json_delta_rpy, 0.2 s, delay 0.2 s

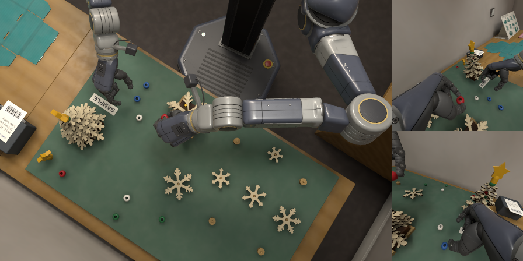R 462 -211 115, 9 41 -91, 99 -12 5, 30, tips 15 16 125, 15 77 125, 6 43 74, -10 40 66, -21 39 60. L 487 -48 221, -18 -38 -91, -86 51 -5, 8, tips 16 -29 125, 15 -60 126, 7 -44 68, -10 -41 61, -21 -40 55. Base. Camera 582 96 1173, -11 -5 -99, -44 90 0

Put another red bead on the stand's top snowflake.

{"left": {"position": {"x": -17.6, "y": 19.9, "z": 7.6}, "grip": 0.00}}
